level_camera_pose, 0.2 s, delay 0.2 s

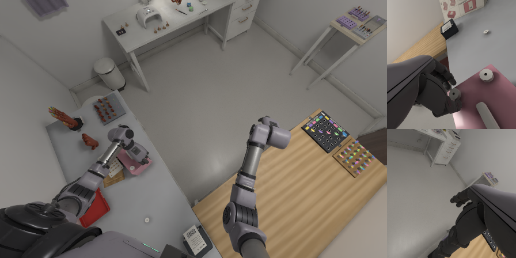R 337 737 279, 0 100 0, 38 0 93, 96, tips 15 -12 123, 26 105 124, 5 106 125, -16 106 122, -40 102 103. L -307 917 166, 1 100 1, -74 0 68, 32, tips 15 -23 124, 23 -71 126, 5 -70 125, -11 -40 66, -27 -38 59. Base. Camera 1052, 0 93 36, 100 0 0
R584684320500600500538500593096t500500500i500500500m500500500r500500500l500500500 L423729292501600501426500568032t500500500i500500500m500500500r500500500l500500500 B500500500

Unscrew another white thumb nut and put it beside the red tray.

L423729292500600500426500568027t500496500i500505500m500504500
